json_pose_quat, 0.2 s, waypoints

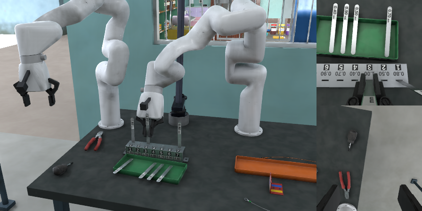R 440 -467 247, 4 5 -100, 4 -100 -4, 89. L 331 -85 102, 51 -6 -86, -12 -99 -1, 12. Camera 1463 156 636, -92 -16 -35, -17 99 -2
{"right": {"position": [0.440, -0.467, 0.247], "rotation": [0.023, -0.999, -0.021, -0.022], "gripper": 0.089}, "left": {"position": [0.331, -0.085, 0.102], "rotation": [0.013, 0.962, -0.057, 0.266], "gripper": 0.012}}

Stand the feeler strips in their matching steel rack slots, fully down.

{"left": {"position": [0.330, -0.086, 0.097], "rotation": [0.014, 0.962, -0.057, 0.266], "gripper": 0.007}}
